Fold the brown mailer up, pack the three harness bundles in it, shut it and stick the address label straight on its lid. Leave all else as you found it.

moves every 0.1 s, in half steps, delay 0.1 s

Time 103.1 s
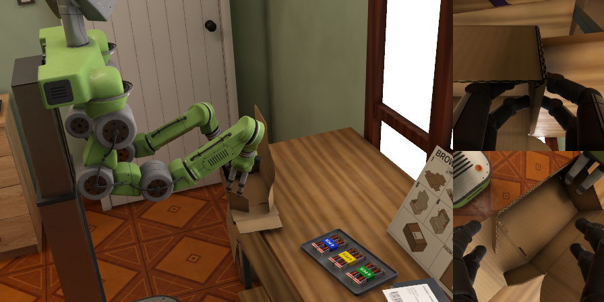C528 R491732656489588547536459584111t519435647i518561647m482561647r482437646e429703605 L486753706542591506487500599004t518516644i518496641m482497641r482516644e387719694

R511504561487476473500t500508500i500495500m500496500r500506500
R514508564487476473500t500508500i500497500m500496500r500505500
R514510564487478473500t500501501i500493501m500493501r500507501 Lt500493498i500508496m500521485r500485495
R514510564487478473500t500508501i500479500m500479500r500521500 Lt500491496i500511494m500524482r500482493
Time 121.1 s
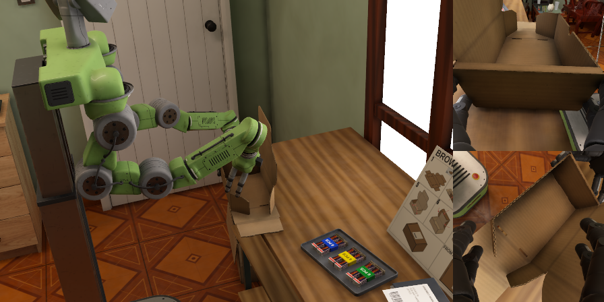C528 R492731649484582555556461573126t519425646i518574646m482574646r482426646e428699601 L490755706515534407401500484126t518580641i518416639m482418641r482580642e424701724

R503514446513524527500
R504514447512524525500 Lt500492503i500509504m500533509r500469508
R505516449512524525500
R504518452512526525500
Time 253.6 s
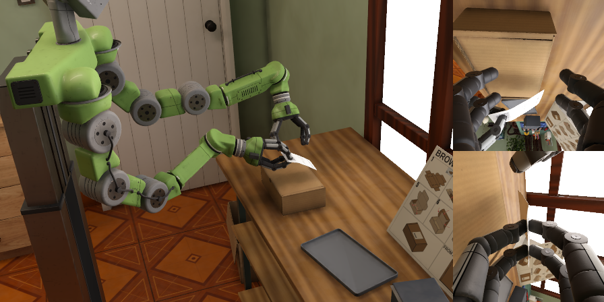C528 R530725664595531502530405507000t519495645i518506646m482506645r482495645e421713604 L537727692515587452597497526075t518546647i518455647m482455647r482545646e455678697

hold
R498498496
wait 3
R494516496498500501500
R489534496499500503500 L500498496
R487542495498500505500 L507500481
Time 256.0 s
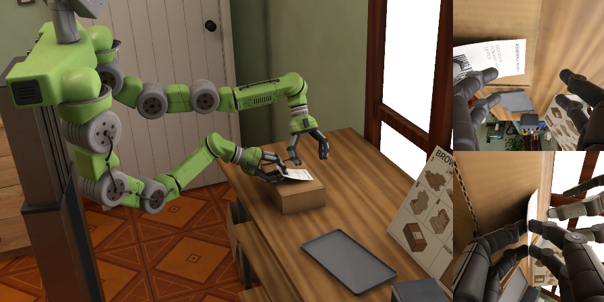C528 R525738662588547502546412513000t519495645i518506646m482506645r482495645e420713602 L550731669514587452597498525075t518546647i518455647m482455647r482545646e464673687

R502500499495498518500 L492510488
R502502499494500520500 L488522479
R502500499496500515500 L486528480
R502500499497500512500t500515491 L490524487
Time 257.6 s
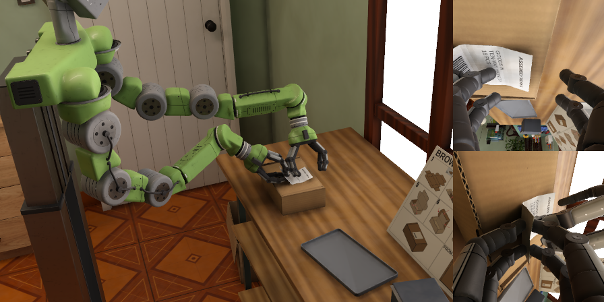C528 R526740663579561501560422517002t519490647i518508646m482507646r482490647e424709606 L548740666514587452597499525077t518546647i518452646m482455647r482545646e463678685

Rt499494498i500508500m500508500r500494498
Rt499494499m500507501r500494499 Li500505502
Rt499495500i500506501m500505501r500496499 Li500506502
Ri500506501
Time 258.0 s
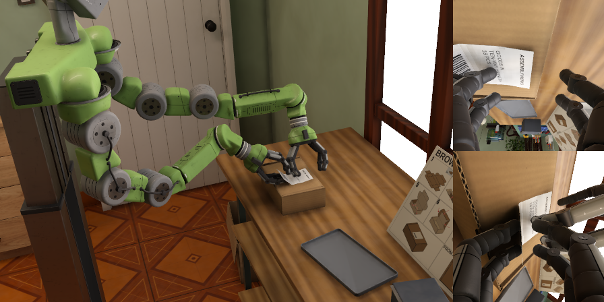C528 R526739663580560501560421517015t519482646i518513645m482515646r482481647e424709606 L548739666514587452597499525077t518546647i518453647m482455647r482545646e464677685

Rt500502499i500499500m500496499r500505498 Li500506501
Rt500509497i500491497m500488495r500514495 Li500506501
Rt500514495i500484494m500481492r500522492
Rt500514495i500482492m500482492r500521491 Li500507501
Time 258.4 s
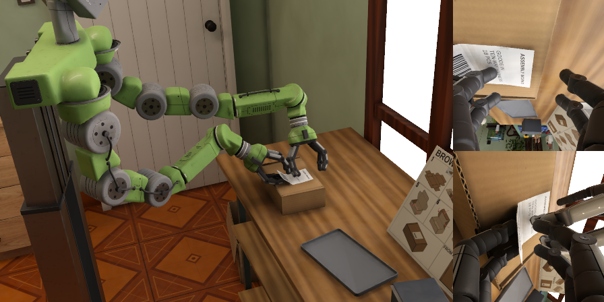C528 R526739663580560501559421517010t518484645i518509644m482509644r482484646e424709606 L548739666513587452597499525077t518546647i518453647m482455647r482545646e464677685

Rt500509497i500490496m500491497r500514494 Li500507500
Rt500504499i500499500m500498500r500508497
Rt500501500i500504502m500503502r500503499 Li500508500
Rt500499501i500505503m500504502r500501500
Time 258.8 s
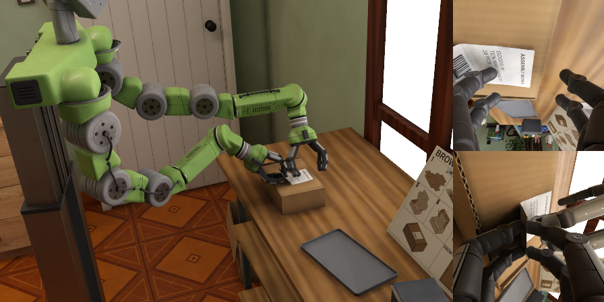C528 R526739662580561501560421517000t518488645i518503642m482503642r482489645e424709606 L548740665513587452597499525076t518546647i518453646m482455647r482545646e463678685

Rt500498501i500506503m500504502r500499501
Rt500500501i500503502m500503502
Ri500502501m500503502 Li500508501
Rt500501500i500502501r500499500
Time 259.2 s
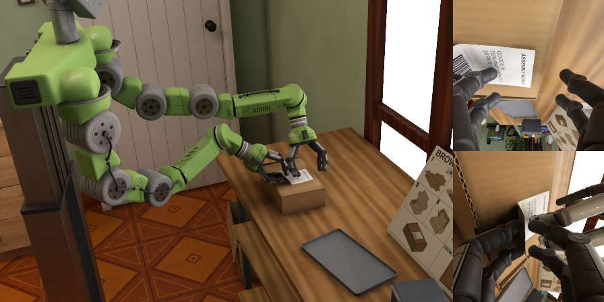C528 R526739663580560501559421517007t518486646i518508645m482508645r482487646e424709606 L548740665514587452597499525076t518546647i518454646m482455647r482545646e463678685

Rm500502501
Ri500502501
Rm500502500
Rt500500499
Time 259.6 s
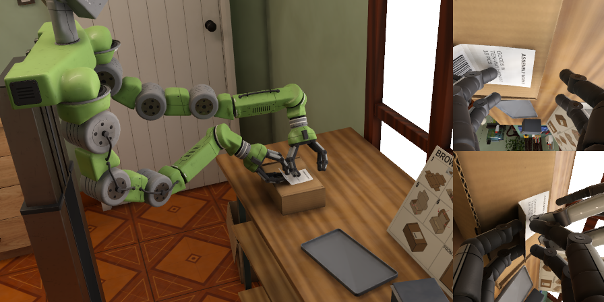C528 R526739663580560501559421517008t518486647i518510646m482510646r482486646e424709606 L548740665514587452597499525076t518546647i518454646m482455647r482545646e463678685

Ri500501500m500501500
R496498500 Li500508501
R493494499
R488492499t500501500 Li500509502
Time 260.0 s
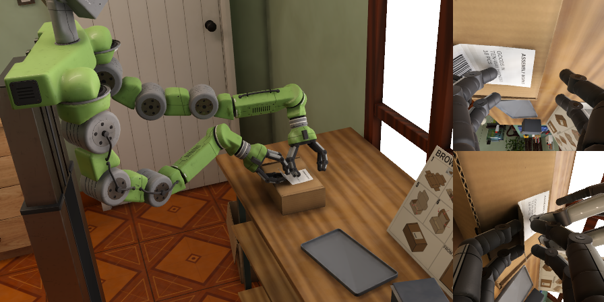C528 R526739662580560500560421517011t518484646i518511646m482511646r482485647e424709605 L548740665513587452597499525076t518546647i518454646m482455647r482545646e463678685

R487490500
R500498500 L497498499500500500500
Li500511501
Li500507500
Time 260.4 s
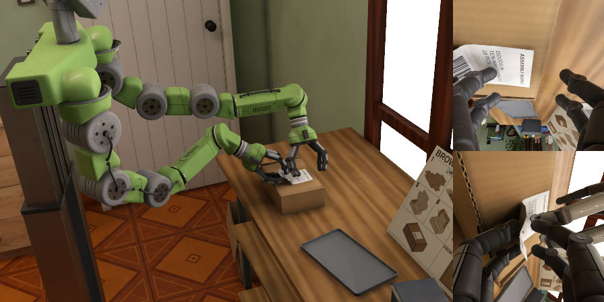C528 R526738663580560501559421517010t518485646i518511646m482511646r482485647e424709605 L548739666512587452597501525071t518546647i518459648m482455647r482545646e464677685

Li500497499
Li500496499
Li500495499
L497500497i500495499
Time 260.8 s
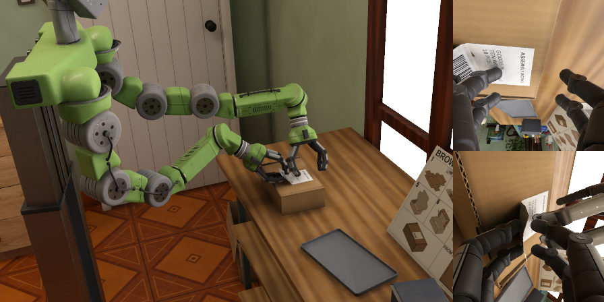C528 R525738663580560501559421517010t518485646i518511646m482511646r482486646e424709605 L548739666513587452597500525071t518546647i518459647m482455647r482545646e464677685

R497498497 L497504497i500495500
R494498496 L497506497
R491498495 Li500496500
R489498494 L495506498i500496500
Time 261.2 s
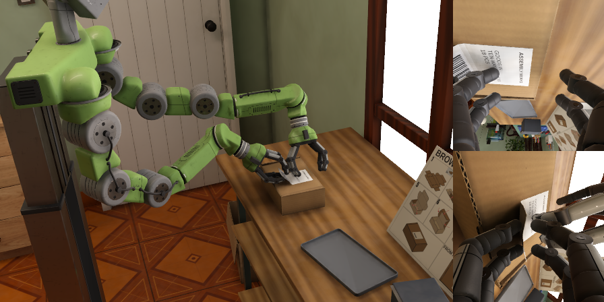C528 R525738662580560501559421517010t518485646i518511646m482511646r482485647e423709605 L549740666513587452597499525075t518546647i518455646m482455647r482545646e464677685

R488496492
R488496492 Li500499501
R486496493
R486496493 Li500504501
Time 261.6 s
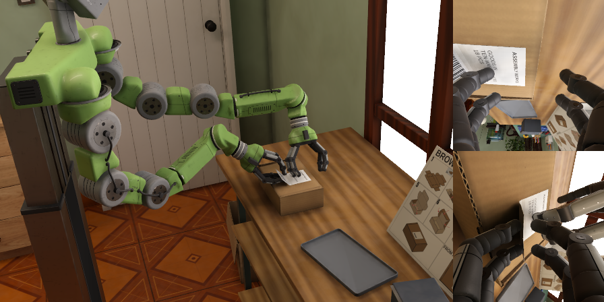C528 R523738661580560501559421517010t519484647i518511646m482511646r482484647e421710604 L548740665513587452597500525081t518546647i518449646m482455647r482545646e464677685

R487496495 Li500506501
R487496495 Li500509501
R486496493 Li500511501
R486498493t500499500i500506501m500506501r500498500 Li500513501
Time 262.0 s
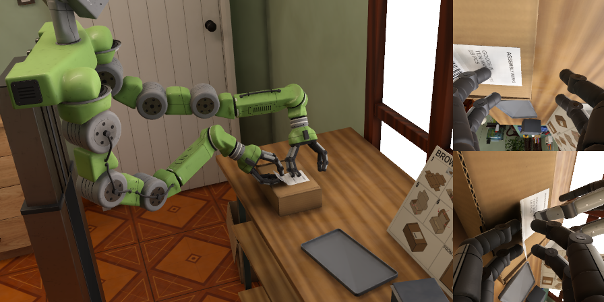C528 R520738661580560501559421517010t518485646i518511646m482511646r482485646e420711602 L548740665512587452597500525083t518546647i518447646m482455647r482545646e464677685

R489498496t500498500 Li500514501
R491500495 Li500514501
R494502496 Li500514501
Li500514501
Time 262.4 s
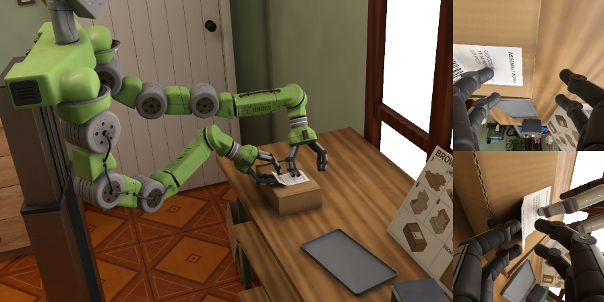C528 R518738660580560501559421517017t518483646i518516647m482516647r482483647e418711601 L548740665512587452597500525080t518546647i518450646m482455647r482545646e464677685

Li500515501
Li500515500
hold
Li500514500
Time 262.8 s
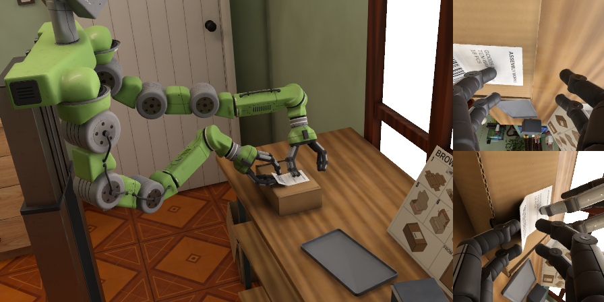C528 R518738660580560501559421517018t518483646i518517647m482517647r482483647e418711601 L548740665512587452597500525075t518546647i518455647m482455647r482545646e464676685

hold
R503500501
hold
Li500511500
Li500510500
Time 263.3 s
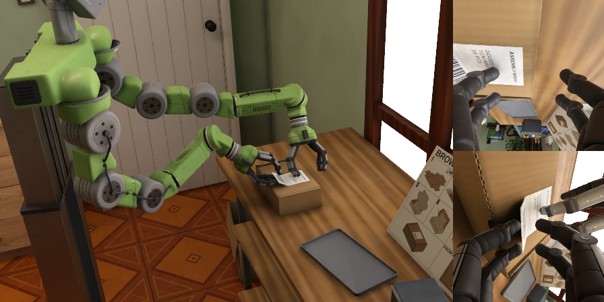C528 R518738660580560501559421517018t518483646i518517647m482517647r482483647e419711601 L548740665512587452597501525074t518546647i518456647m482455647r482545646e464676685

hold
R493498494
R483496483
R481492469t500495500i500505500m500505500r500495500 L499498498i500509500
R488490455t500494500i500506500m500506500r500494500 L499482498
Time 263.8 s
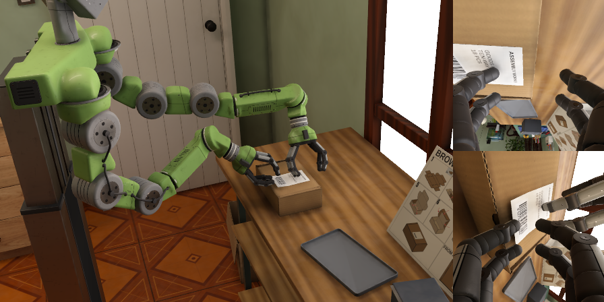C528 R516737657580560501559421517019t518482646i518517647m482517647r482483647e416712598 L548740666512587452597501525071t518546647i518459647m482455647r482545646e464677685

R504488441m500506500 L499472498t500495500i500501500m500505500r500495500
R518484425 L494474496t500490500i500494500m500510500r500489500
R528480412t500497500i500504500m500504500r500496500 L485486496504500498500t500488500i500493500m500512500r500488500
R532478408t500495500i500506500m500505500r500494500 L481494493512500501500t500488500i500495500m500512500r500488500
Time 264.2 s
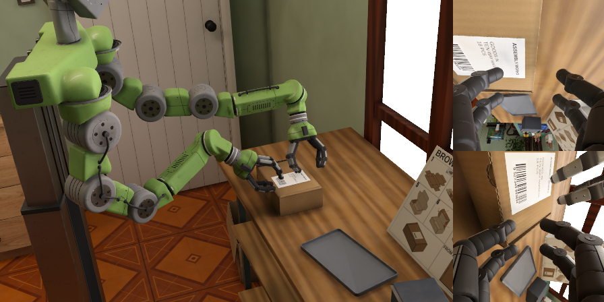C528 R519734642580561501560421517030t518477646i518523647m482523647r482477647e413714591 L547735665513587453597499525063t518537647i518459647m482463647r482537646e462678685

R535480409m500505500 L476500491520500504500t500488500m500512500r500488500
R537482408t500497500 L469504490528500507500t500488500m500512500r500488500
R536484411 L463506491535500508500t500494499i500512499m500509498r500492499
R533484414 L460506490536498507500t500499500i500502500m500502500r500499500
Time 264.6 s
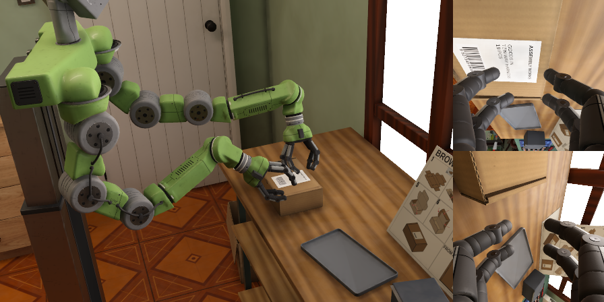C528 R527731622580561501560421517040t518472646i518528647m482528647r482472647e412714585 L541737664510595470597498525049t518524647i518458647m482476647r482524646e458681679

R529486425 L460506490535498508500t500498500i500505500m500502500r500498500
R521488442 L460506490535500508500i500507500
R512492464 L467504491530500508500t500498500i500512500
R504496485 L475504494522500505500i500512500
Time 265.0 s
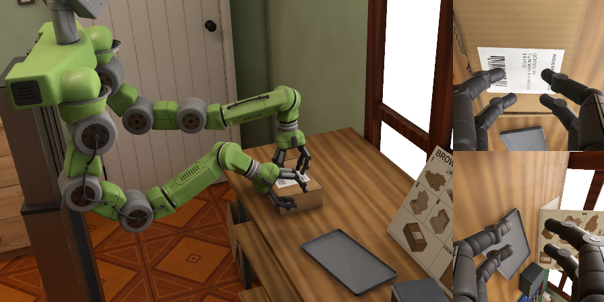C528 R532728609580560501560421517040t518472646i518528647m482528647r482472647e413713583 L533738663505600495597497526039t518522646i518467647m482477647r482523646e453684671

L483506497514500502500t500497499i500504499m500504499r500496499
L491516500t500488496i500514496m500518494r500483494
L497520499t500501500i500504500m500499500r500500501
L498524501t500504501i500503501m500496501
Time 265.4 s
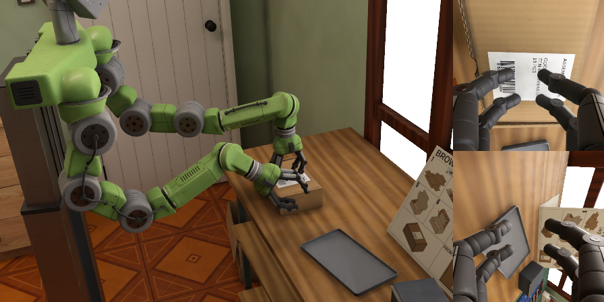C528 R532728609580560501559421517040t518472646i518528647m482528647r482472647e413713583 L531741663504600501597496526020t518515644i518479645m482487644r482513644e452686669

L498520501r500509503
hold
L496510500t500504500i500496501m500493501r500509500
L498506501t500504500m500492501r500509500
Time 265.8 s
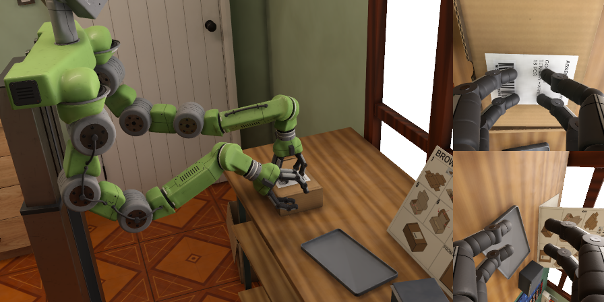C528 R532728609580560501559421516040t518472646i518528647m482528647r482472647e413713583 L531742663504600501597496525028t518522646i518478646m482480646r482520646e452686669

L498504501t500506501i500492502m500489502r500511501
R500498500 Lt500506501i500490502m500488502r500510501
Lt500503500i500490501m500488501r500505500
Li500490501m500489501r500503500
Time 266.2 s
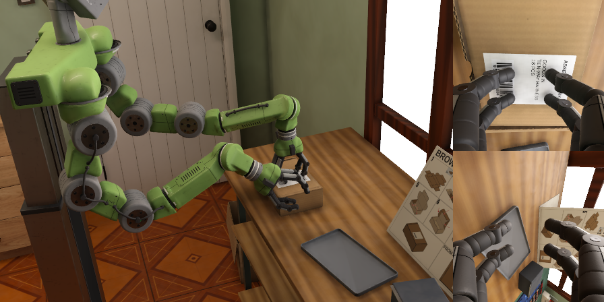C528 R532728609580560501559421517040t518472646i518528647m482528647r482472647e413713583 L532742663504600501597496526040t518529647i518473646m482472646r482532647e453686669

Lt500503500i500488501m500488501r500502500
Li500489501m500490500r500501500
Lt500503500
Lm500494500
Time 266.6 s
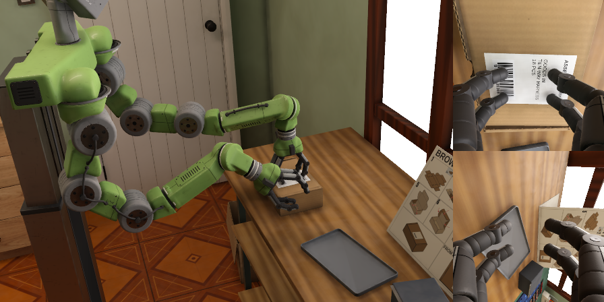C528 R532728609580560501559421517040t518472646i518528647m482528647r482472647e413713583 L532742663504600501597496525050t518532647i518466646m482462646r482533647e453686669

Lt500504500i500490500m500494500r500503500
Li500489500
Lm500497500
Lm500499501
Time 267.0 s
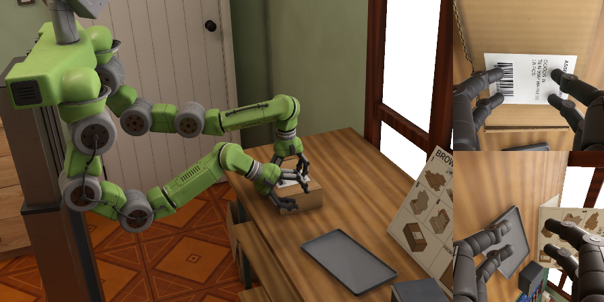C528 R532728609580560501559421517040t518472646i518528647m482528647r482472647e413713583 L532742663504600501597496525060t518535647i518459646m482459646r482535646e453686669

Lt500504500i500493501m500496501r500504500
Lr500505500
L496504500r500504500
Li500497500m500497500
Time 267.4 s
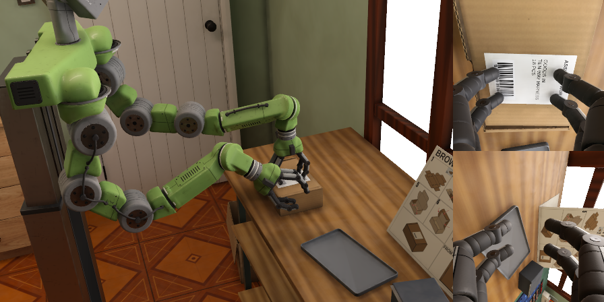C528 R532728609580560501559421517040t518472646i518528647m482528647r482472647e413713583 L532742663504600501597496525068t518539647i518455647m482458647r482539646e453686669

Lt500504500i500495500m500494500r500504500
hold
Li500496500
L496506500i500498500m500496500
Lt500504500i500495500m500493500r500504500
hold
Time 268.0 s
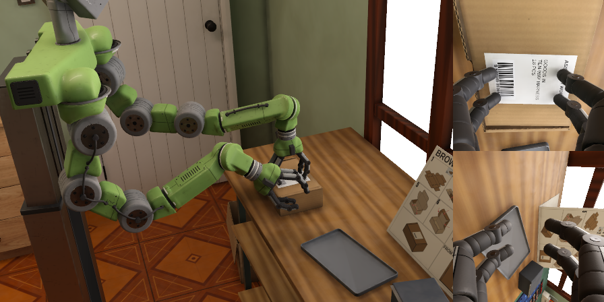C528 R532728609580560501559421517040t518472646i518528647m482528647r482472647e413713583 L532742663504600501597496525074t518543647i518453647m482454647r482543646e453686669

hold
hold
L496508500i500497500
L496512500i500498500m500498500
L494514501m500499500
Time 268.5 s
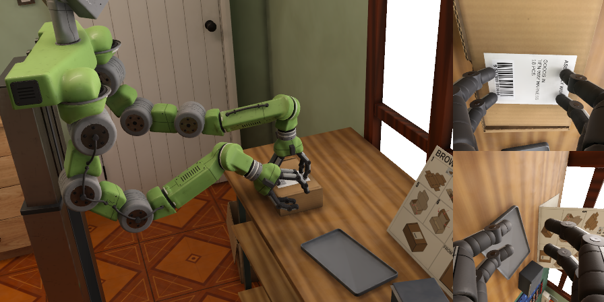C528 R532728609580560501559421517040t518472646i518528647m482528647r482472647e413713583 L532742663504600501597496525079t518546647i518451646m482450646r482546646e453686669

Li500499500m500501500
hold
Li500499501m500501500
Li500500501
Lm500502501
Lm500503501
Li500501501
Lm500503501
Li500501501m500504501r500499501
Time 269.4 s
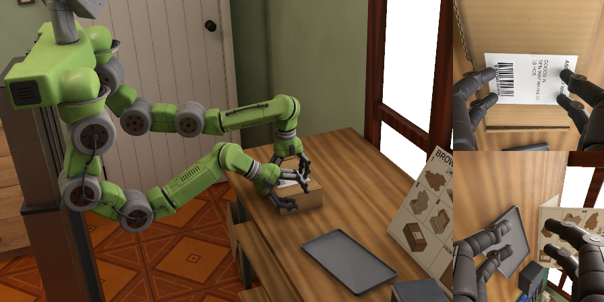C528 R532728609580560501559421517040t518472646i518528647m482528647r482472647e413713583 L532742663503600500597497525078t518546647i518452646m482451647r482547646e453685669

Rt500498500i500502500m500502500r500498500 L496510500
R500496500t500492500i500508500m500507500r500493500 L496494500i500501501m500505501
R501494497t500487500i500513500m500513500r500487500 L496472502t500504500i500497501m500501500r500502500
R502490495t500484500i500517500m500517500r500483500 L493448519t500509500i500491500m500492500r500508500
R499488494t500487500i500514500m500514500r500486500 L484436541t500514500i500486500m500485500r500514500
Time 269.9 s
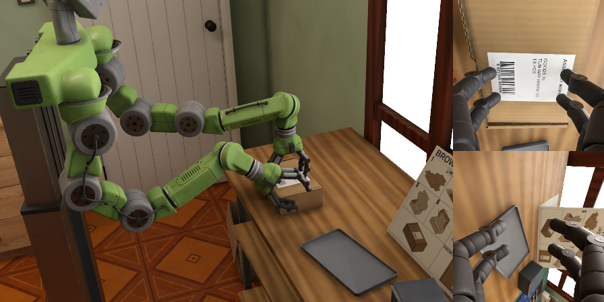C528 R533727609580560501560421517064t518460647i518539647m482539647r482461647e414713583 L531737664504600501597496525084t519550647i518450648m482452647r482549647e452684670

R498486492i500509499 L472448564t500513500i500487499m500485500r500514500
R500486491 L467466581m500490499
R503484492 L467478590r500504499
R504484494 L470478591
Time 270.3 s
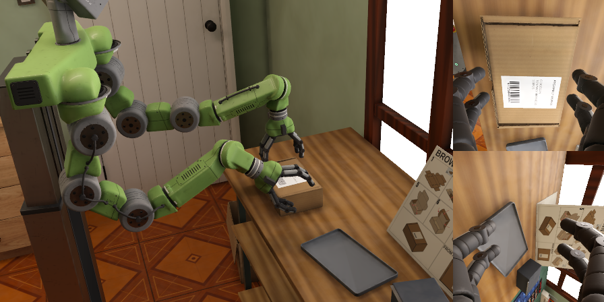C528 R533724607580560501559421517080t518452647i518548647m482547647r482453647e415712583 L525729680504600501597496525109t519563647i518438647m482438647r482562647e447683677

R504486494 L470478591
R503488492 L469478589
R501490493 L469478585
R501490493 L469480581
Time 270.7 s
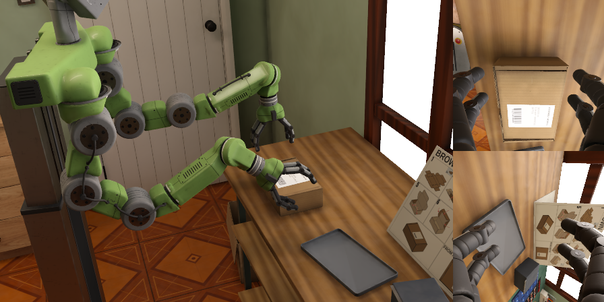C528 R534722606580560501559421517080t518452647i518548646m482547647r482453647e416711583 L519724700504600500597496525110t519563647i518437647m482437647r482563646e443682686

R500492496 L475484565
R500494496 L482488546
L490492522
R499498498 L496496506
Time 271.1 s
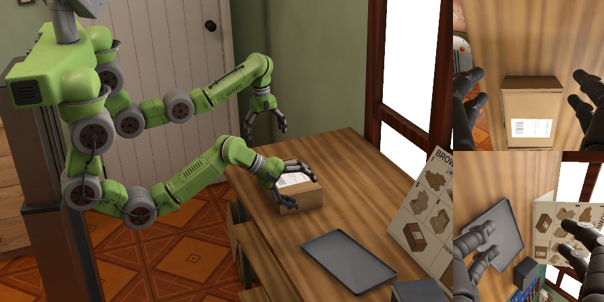C528 R535721605580560501559421517080t518452647i518548646m482547647r482453647e416711583 L515722710504600500597496525110t519563647i518437647m482437647r482563646e442681690

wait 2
R497498499
hold
R497498499
R495498498
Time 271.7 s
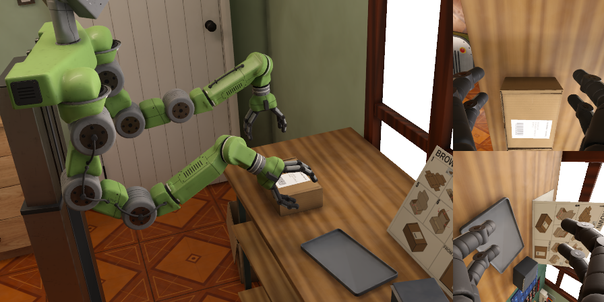C528 R535721605580560501559421517080t518452647i518548646m482547647r482453647e416711583 L515722710504600501597496525110t519563647i518437647m482437647r482563646e442681690

hold
R497498499
L499498498
hold
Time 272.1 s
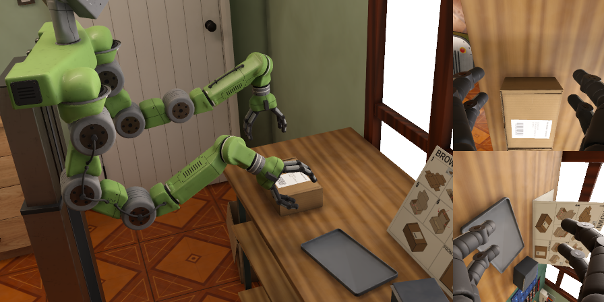C528 R534720605580560501559421517080t518452647i518548646m482547647r482453647e416711583 L516722710504600501597496525110t519563647i518437647m482437647r482563646e442681690

hold
hold
hold
hold
